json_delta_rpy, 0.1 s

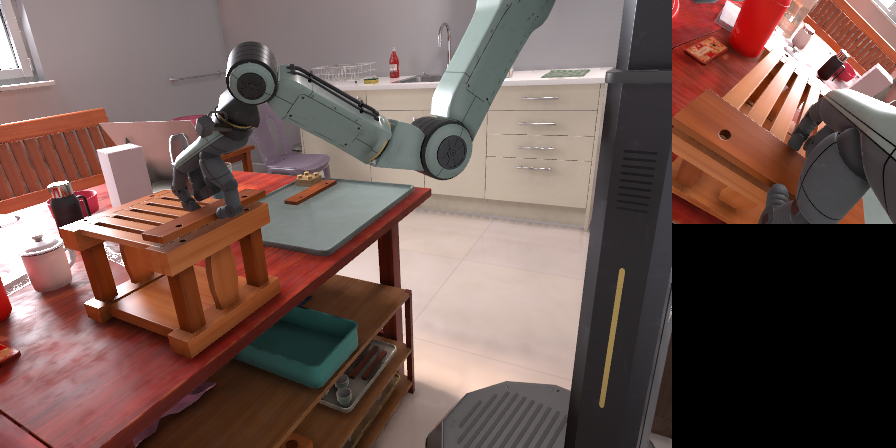R 428 511 208, 1 -1 -100, 98 19 1, 28, tips 22 24 129, 22 88 131, 8 54 76, -13 51 67. Base. Camera -258 901 469, 66 -66 -36, -73 -68 -9

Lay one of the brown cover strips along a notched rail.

{"arm": {"position": {"x": -0.5, "y": -0.2, "z": -3.3}, "rotation": {"roll": 0.0, "pitch": -1.2, "yaw": -0.5}, "grip": 0.11}}
